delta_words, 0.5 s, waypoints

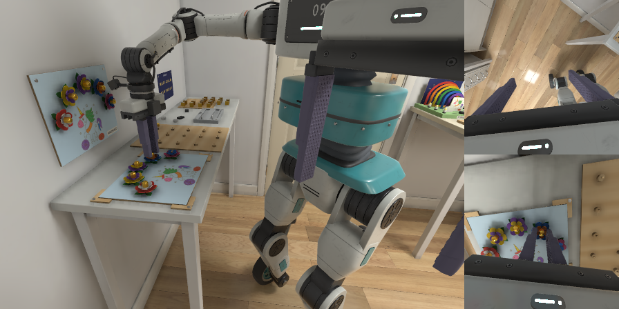R -243 308 626, 0 100 0, 37 0 93, 22. L 127 136 173, 0 100 0, -54 0 84, 128. Base. Camera 352, 1 45 89, 100 -2 0

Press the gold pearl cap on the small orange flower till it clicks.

R up 13 close 22 L right 0 B500500500
